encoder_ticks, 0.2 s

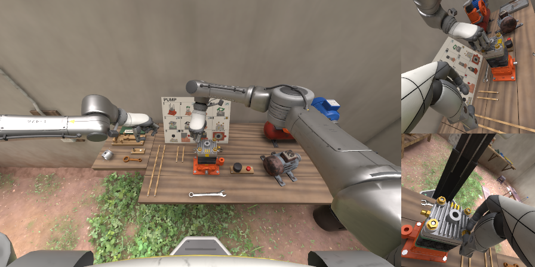R joints 77 21 -76 69 117 -90 -104, 591 6 218, 0 -1 -100, -96 29 -1, 0, tips 18 40 122, 19 64 123, 7 48 73, -11 44 65. L joints 65 80 -86 129 61 -32 24, 550 235 278, 0 0 -100, -61 79 0, 13, tips 16 -30 122, 18 -72 123, 7 -47 80, -11 -43 71. Torso joints 845. Base. Head 0 49. Camera 135 2 781, 66 0 -75, 0 -100 0
2927,2291,1181,2830,3380,1024,869,0,18,40,122,19,64,123,7,48,73,-11,44,65,2786,2955,1074,3516,2742,1680,2320,13,16,-30,122,18,-72,123,7,-47,80,-11,-43,71,845,0,0,2048,2049,2602

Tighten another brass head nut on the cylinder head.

2918,2308,1186,2851,3383,1059,923,1,22,74,101,27,30,97,7,48,71,-11,45,62,2786,2955,1074,3517,2742,1680,2321,14,16,-29,122,17,-72,123,6,-48,80,-11,-43,72,845,0,0,2048,2049,2602
